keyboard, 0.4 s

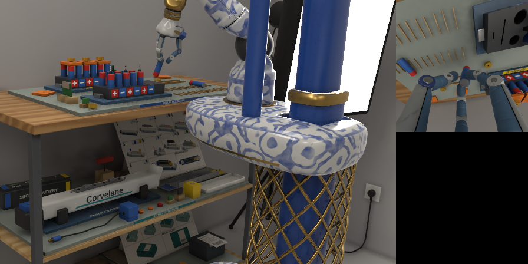R -114 197 1831, -17 97 16, -98 -16 -8, 19, tips 0 -17 146, 16 7 146, -17 8 146. Base. Camera 1186, 1 24 97, 100 -5 0

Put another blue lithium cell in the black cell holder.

> a31 r20 s46 q27 l7 x15
